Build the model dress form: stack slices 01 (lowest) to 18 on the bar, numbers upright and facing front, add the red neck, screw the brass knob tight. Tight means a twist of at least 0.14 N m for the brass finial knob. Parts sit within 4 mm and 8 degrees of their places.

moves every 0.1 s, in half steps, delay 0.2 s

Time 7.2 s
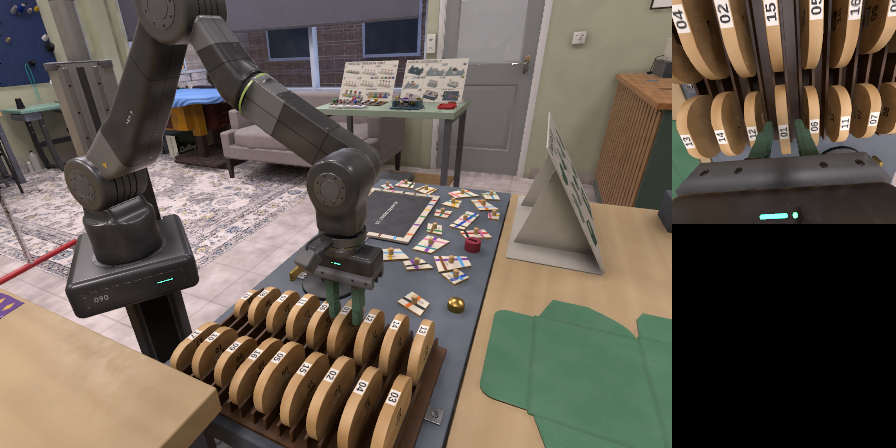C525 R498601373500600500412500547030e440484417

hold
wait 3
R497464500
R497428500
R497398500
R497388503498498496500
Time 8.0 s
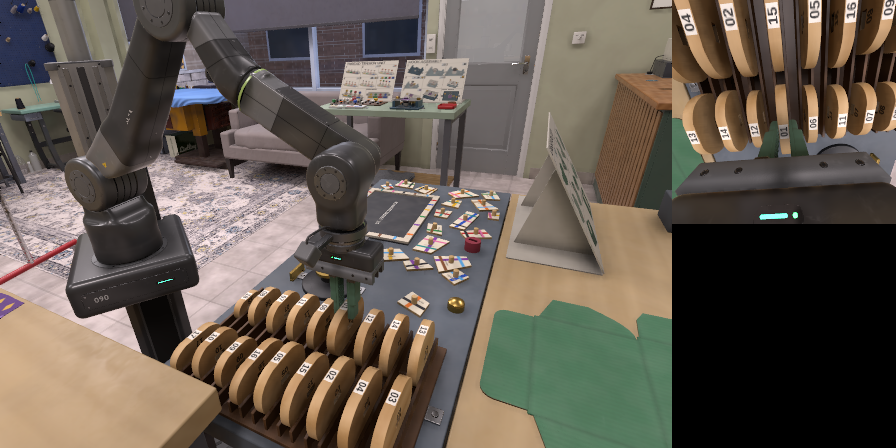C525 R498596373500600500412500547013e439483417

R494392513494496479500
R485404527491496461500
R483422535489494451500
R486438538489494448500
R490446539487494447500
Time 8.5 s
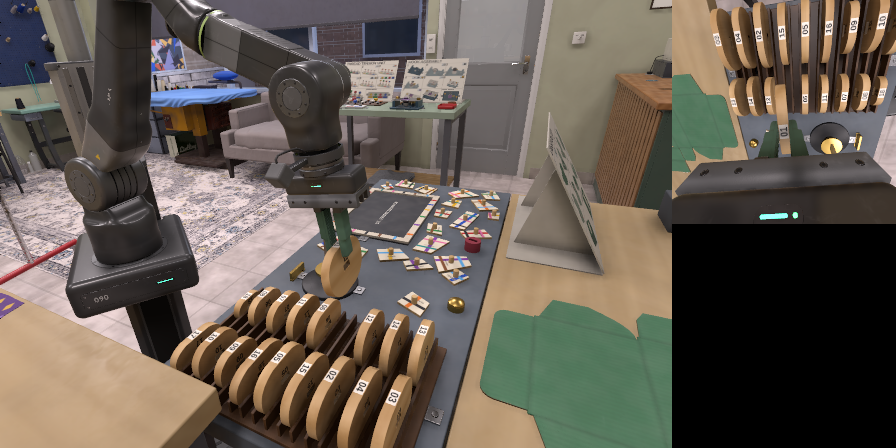C525 R496570376519598495412520544013e422469425

R489442541486496446500
R485434545484498447500
R482428545484498447500
R481422550481498448500
R480418554480500449500
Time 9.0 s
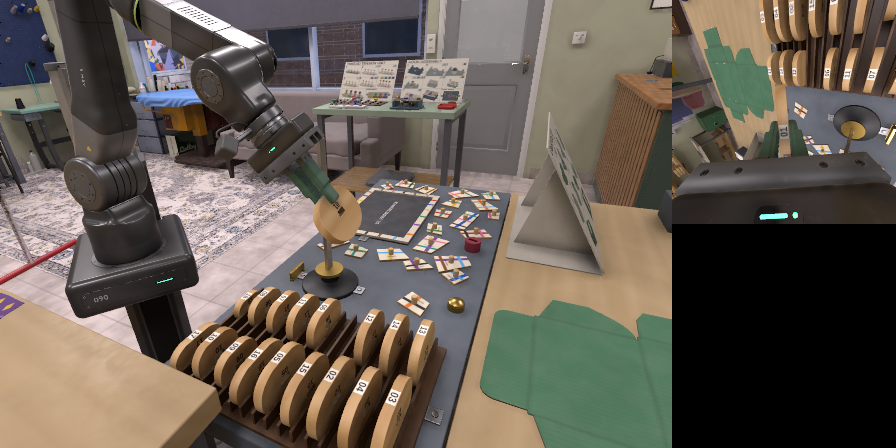C525 R493554388563576485431564535013e396456438

R478418560478504452500
R481422565476506451500
R485430574475510452500
R484444578475514455500
R485464579475516461500
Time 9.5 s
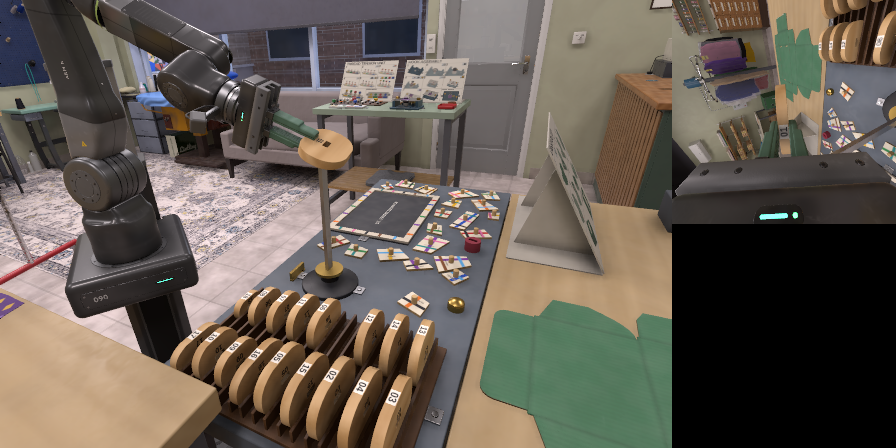C525 R488532405590531469474595518013e369452449

R489484578476516469500
R498502567480514480500
R503512552485510487500
R504516529
R502516510497502497500
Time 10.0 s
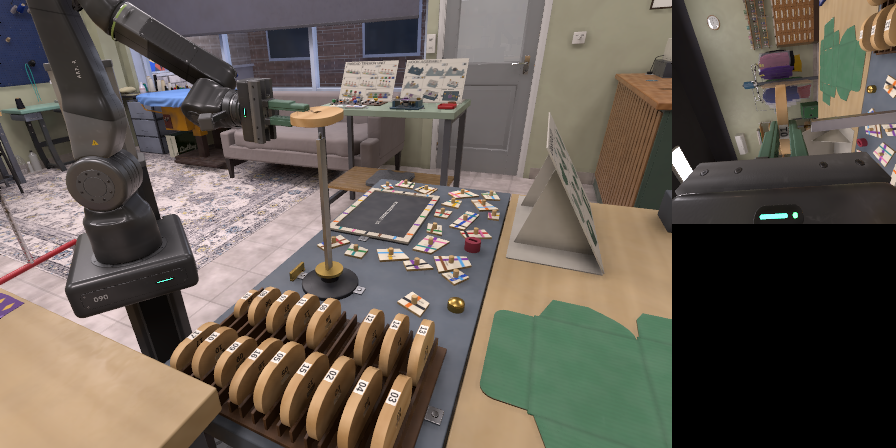C525 R485528424589502454499600501013e376452450

R500516500
R500516500
hold
R498502499
hold
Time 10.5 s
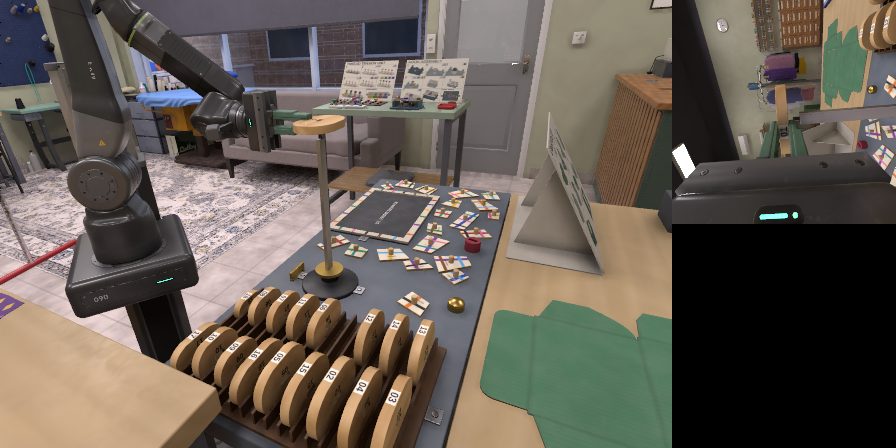C525 R485532425588500453500600500013e383453452

hold
hold
hold
R500500497
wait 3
R498502499
R498506499
R498510499
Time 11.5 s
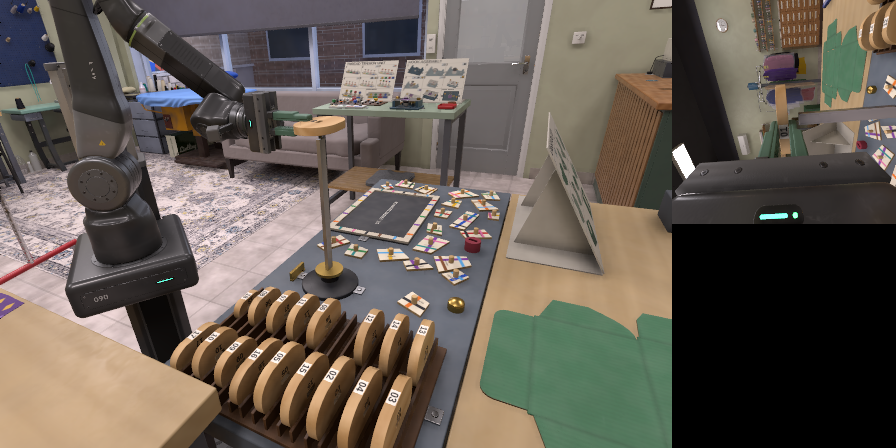C525 R485533425588500453500600500013e383453452

R498510499
R498510499
R498510499
R498512499
R498510499
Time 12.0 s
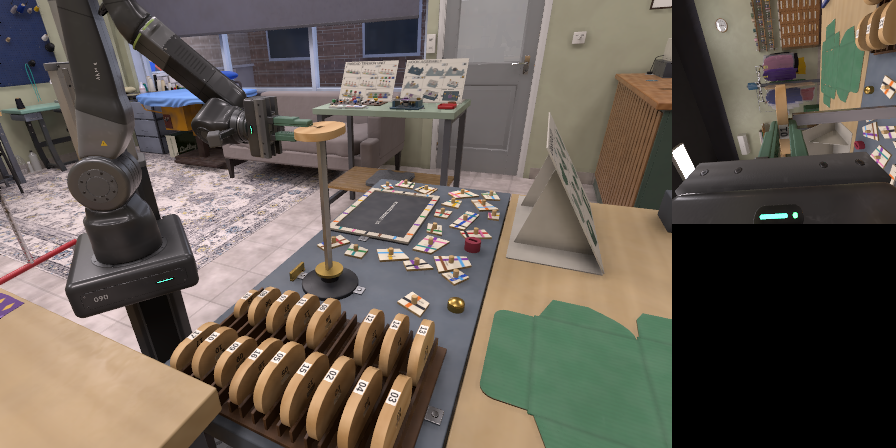C525 R485535425588500453500600500013e386453453

R498510499
R498510499
R498508499
hold
hold
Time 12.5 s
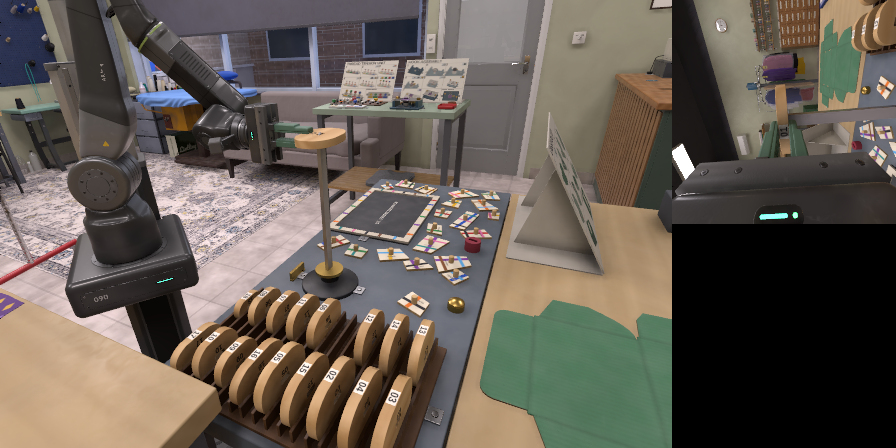C525 R486538425588500453500600500013e391454454

hold
R498534499
R498570499
R500596500
R500602500
R498608499
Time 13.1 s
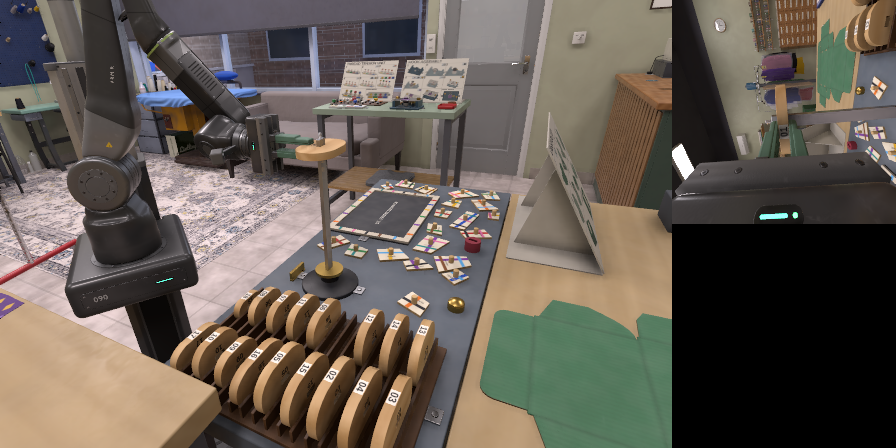C525 R485548425588500453500600500013e410460458

R498610499
R498610499
R498608499
R498606499
R498598499
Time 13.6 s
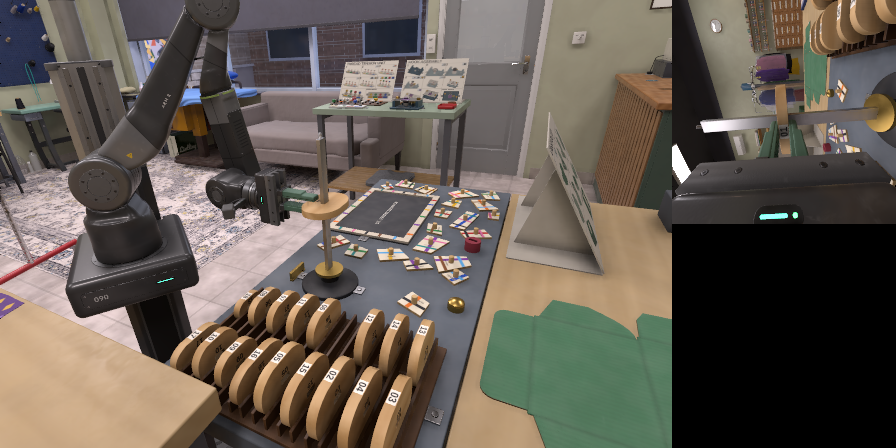C525 R486574425588500453500600500013e442482467

R498582499
R497562497
R497534497
R498512499
hold
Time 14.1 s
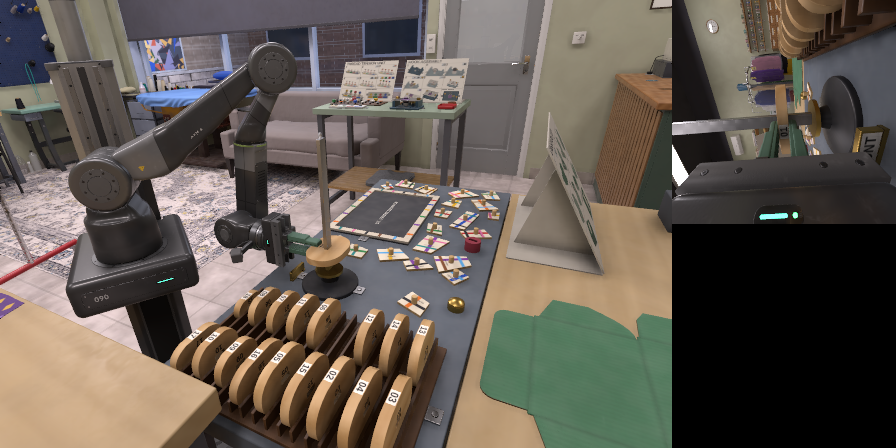C525 R486598425588500453500600500013e464512472

hold
R498498499500500500511
hold
hold
hold
hold
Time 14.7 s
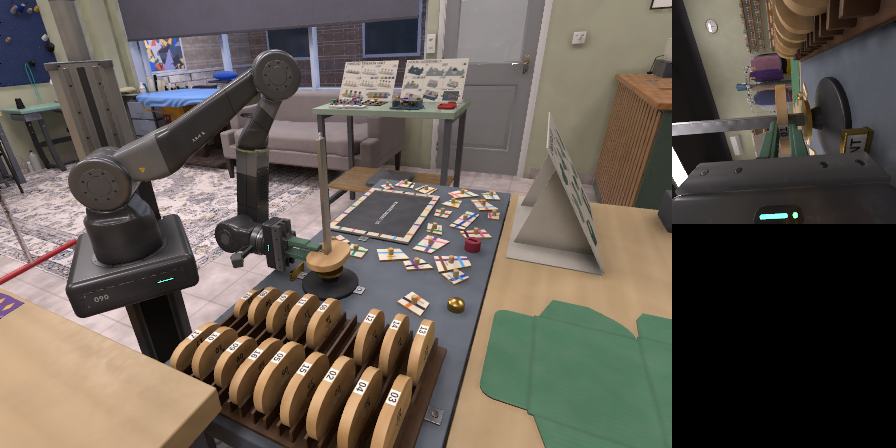C525 R486600425588500453500600500024e465513472

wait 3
R495500503
R490502505
R488504505
R488504505
R488504505
